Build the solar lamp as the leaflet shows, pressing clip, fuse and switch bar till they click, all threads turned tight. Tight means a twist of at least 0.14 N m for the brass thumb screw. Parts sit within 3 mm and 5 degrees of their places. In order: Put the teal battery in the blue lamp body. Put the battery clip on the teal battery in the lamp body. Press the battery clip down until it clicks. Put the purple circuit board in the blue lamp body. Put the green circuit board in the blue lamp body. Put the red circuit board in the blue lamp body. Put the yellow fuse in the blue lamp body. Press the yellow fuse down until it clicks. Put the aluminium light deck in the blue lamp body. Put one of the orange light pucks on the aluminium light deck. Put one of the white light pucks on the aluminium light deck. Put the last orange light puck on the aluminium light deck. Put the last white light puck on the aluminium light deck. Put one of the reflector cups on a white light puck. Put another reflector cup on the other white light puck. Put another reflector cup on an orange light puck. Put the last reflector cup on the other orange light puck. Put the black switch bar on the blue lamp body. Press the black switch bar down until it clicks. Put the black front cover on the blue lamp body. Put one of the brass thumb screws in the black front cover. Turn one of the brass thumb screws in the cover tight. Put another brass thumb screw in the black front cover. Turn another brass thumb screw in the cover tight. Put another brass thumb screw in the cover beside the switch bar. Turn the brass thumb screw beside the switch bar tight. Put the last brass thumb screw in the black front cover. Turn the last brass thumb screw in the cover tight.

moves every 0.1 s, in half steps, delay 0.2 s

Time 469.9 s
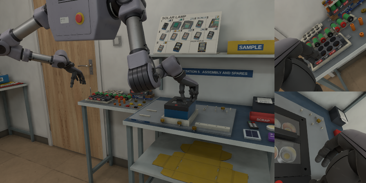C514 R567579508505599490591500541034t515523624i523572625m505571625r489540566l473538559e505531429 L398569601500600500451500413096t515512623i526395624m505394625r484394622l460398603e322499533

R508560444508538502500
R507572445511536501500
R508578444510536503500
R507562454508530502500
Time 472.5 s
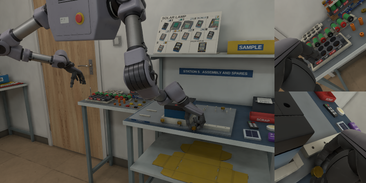C514 R569607491500600500600500502019t515528624i522561625m505564625r489540566l473538559e501530427 L398569601500600500451500413096t515512623i526395624m505394625r484394622l460398603e322500533

Rm500496500
Rm500495500
Rt500505499i500497499m500499499
Rt501512498i499494499m500498499r500500498l500500498
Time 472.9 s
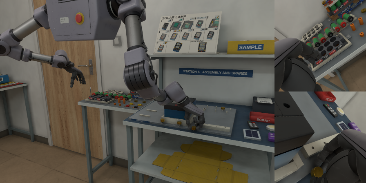C514 R569607491500600500600500502019t515527624i522562625m505560625r489540566l473538559e501530427 L398569601500600500451500413096t515512623i526395624m505394625r484394622l460398603e322500533

Rr500500497
Rt501510498m500496498l500500497
Rt501510497i499493498m500494497r500500497
Rt501512497m500493497r500500497l500500498
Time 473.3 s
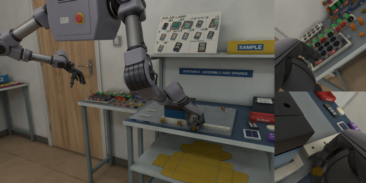C514 R569607491500600500600500502015t515530624i522560625m505561625r489540564l473538557e501530427 L398569601500600500451500413096t515512623i526395624m505394625r484394622l460398603e322500533

Rt501512496l500500498
Rr500500497l500500498
R501498498m500494497l500501498
R501478498r500501497l500501498
